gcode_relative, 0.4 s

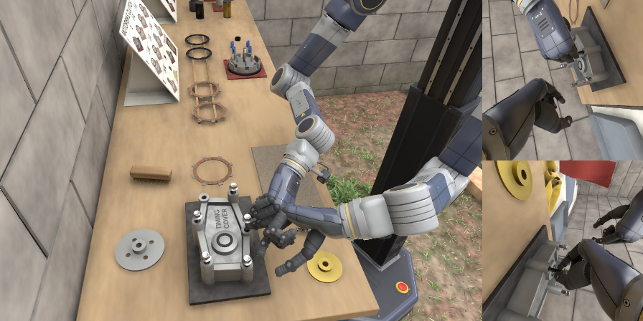R 563 13 96, 74 -33 -59, 44 90 4, 1, tips 16 33 124, 16 54 126, 6 44 66, -10 42 59, -22 41 53. L 612 145 172, 83 5 -55, -7 100 -1, 18, tips 15 -24 125, 15 -70 126, 6 -43 74, -10 -40 66, -21 -39 59. Base. Camera 850 390 718, -42 -60 -68, -83 56 1

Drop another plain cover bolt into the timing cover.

T1 G91 G1 X-0.3 Y0.3 Z-13.8 A0.0 B0.0 C0.0 S0.4
T2 G91 G1 X0.0 Y0.0 Z0.0 A0.0 B0.0 C0.0 S18.0
